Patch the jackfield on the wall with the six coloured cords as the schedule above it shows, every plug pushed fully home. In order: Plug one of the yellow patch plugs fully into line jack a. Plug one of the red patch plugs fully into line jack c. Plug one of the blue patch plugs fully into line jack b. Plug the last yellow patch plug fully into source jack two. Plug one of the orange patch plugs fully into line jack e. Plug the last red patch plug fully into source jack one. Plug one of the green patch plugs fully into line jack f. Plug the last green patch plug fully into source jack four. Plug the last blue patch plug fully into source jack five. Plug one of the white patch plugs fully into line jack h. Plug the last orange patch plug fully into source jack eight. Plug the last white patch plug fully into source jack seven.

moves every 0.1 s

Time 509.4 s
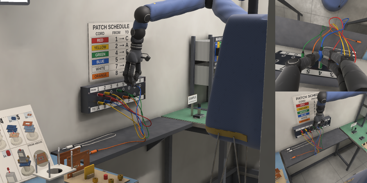C510 R497588812490599505446499416005t500484676i515512677m485510677e602476844

R503517534494510490500e489498495
R493520524497507492500e480504494
R491516513499504496500e482509497
R493511505
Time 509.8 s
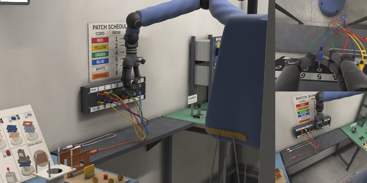C510 R495596822500600500439500421005t500484676i515512677m485510677e597477843

R498504501
hold
hold
hold
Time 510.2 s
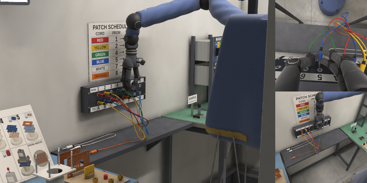C510 R495597822500600500439500421005t500484676i515512677m485510677e597478843

hold
hold
hold
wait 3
R499498498
